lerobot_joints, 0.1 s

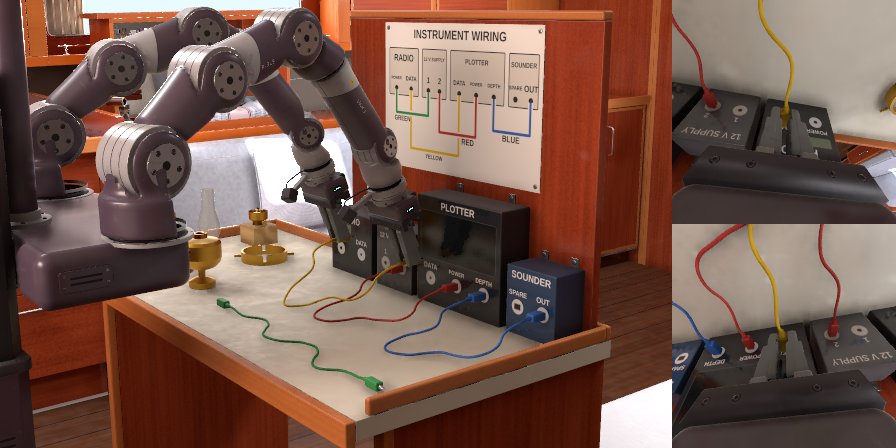R joints -9 48 11 83 -9 18 16, 600 -117 940, 35 0 -94, -1 100 0, 13. L joints -11 47 11 83 -12 20 22, 597 97 945, 34 0 -94, 0 100 0, 13. Torso joints 759. Base. Camera -490 -1437 1398, 56 80 -23, 82 -58 -1
{"right_j1.pos": -8.8, "right_j2.pos": 47.7, "right_j3.pos": 10.8, "right_j4.pos": 83.3, "right_j5.pos": -9.0, "right_j6.pos": 18.2, "right_j7.pos": 16.4, "right_grip.pos": 14, "left_j1.pos": -11.4, "left_j2.pos": 47.3, "left_j3.pos": 10.6, "left_j4.pos": 83.0, "left_j5.pos": -11.8, "left_j6.pos": 19.7, "left_j7.pos": 21.8, "left_grip.pos": 14, "t1.pos": 758.6, "forward.pos": 0.0, "left.pos": 0.0, "turn_left.pos": 0.0}

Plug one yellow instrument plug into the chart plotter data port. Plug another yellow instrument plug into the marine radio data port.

{"right_j1.pos": -8.7, "right_j2.pos": 48.9, "right_j3.pos": 11.0, "right_j4.pos": 82.5, "right_j5.pos": -9.1, "right_j6.pos": 17.7, "right_j7.pos": 16.4, "right_grip.pos": 0, "left_j1.pos": -11.3, "left_j2.pos": 48.6, "left_j3.pos": 10.8, "left_j4.pos": 82.1, "left_j5.pos": -12.0, "left_j6.pos": 19.3, "left_j7.pos": 22.0, "left_grip.pos": 0, "t1.pos": 758.5, "forward.pos": 0.1, "left.pos": 0.0, "turn_left.pos": 0.0}
